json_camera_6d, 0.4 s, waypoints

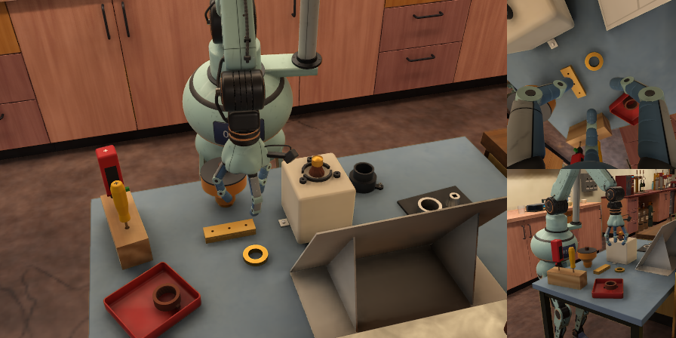R -13 59 1098, 3 80 61, -64 48 -60, 63, tips 0 -40 147, 34 20 147, -34 20 147. Base. Camera 886, -3 -79 -61
{"arm": {"position": [-0.013, 0.059, 1.098], "rotation": [0.769, 0.370, -0.520, -0.638, 0.480, -0.602], "gripper": 0.063, "thumb": [0.000, -0.040, 0.147], "index": [0.034, 0.020, 0.147], "middle": [-0.034, 0.020, 0.147]}, "base": [0.000, 0.000, 0.000]}

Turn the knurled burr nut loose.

{"arm": {"position": [0.057, -0.003, 1.116], "rotation": [0.433, 0.537, -0.724, -0.901, 0.288, -0.326], "gripper": 0.063, "thumb": [0.000, -0.040, 0.147], "index": [0.033, 0.020, 0.146], "middle": [-0.035, 0.021, 0.147]}, "base": [0.000, 0.000, 0.000]}
